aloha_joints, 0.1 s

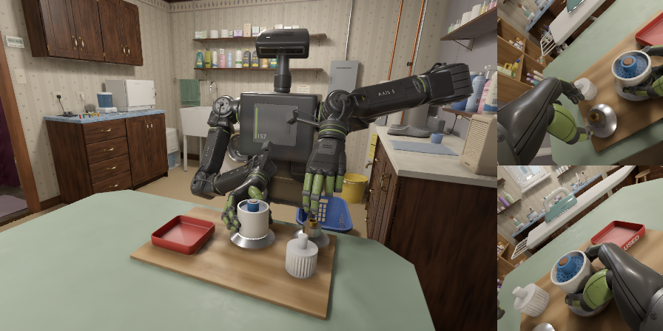R joints 32 4 -61 110 -30 -84 131, 508 75 53, 68 61 -41, 67 -74 0, 63, tips 16 9 124, 24 85 125, 7 87 125, -10 43 56, -22 42 51. L joints 127 53 -123 122 71 -62 71, 470 204 114, 0 1 -100, -100 4 0, 52, tips 15 -14 124, 23 -80 126, 7 -81 126, -10 -40 66, -21 -39 59. Torso joints 316. Base. Camera 1017 256 355, -89 -34 -29, -36 93 2
[2.213, 0.930, -2.138, 2.134, 1.243, -1.077, 1.244, 0.54, 0.015, -0.014, 0.124, 0.023, -0.080, 0.126, 0.007, -0.081, 0.126, -0.010, -0.040, 0.066, -0.021, -0.039, 0.059, 0.567, 0.065, -1.058, 1.917, -0.522, -1.470, 2.290, 0.65, 0.016, 0.009, 0.124, 0.024, 0.085, 0.125, 0.007, 0.087, 0.125, -0.010, 0.043, 0.056, -0.022, 0.042, 0.051, 0.316, 0.000, 0.000, 0.000]

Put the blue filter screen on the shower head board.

[2.222, 0.970, -2.090, 2.065, 1.430, -0.972, 0.837, 0.54, 0.015, -0.013, 0.125, 0.023, -0.080, 0.126, 0.007, -0.081, 0.126, -0.010, -0.040, 0.066, -0.021, -0.039, 0.060, 0.567, 0.064, -1.057, 1.914, -0.522, -1.470, 2.293, 0.50, 0.022, 0.066, 0.103, 0.021, 0.053, 0.118, 0.006, 0.056, 0.117, -0.011, 0.042, 0.056, -0.021, 0.041, 0.051, 0.316, 0.000, 0.000, 0.000]
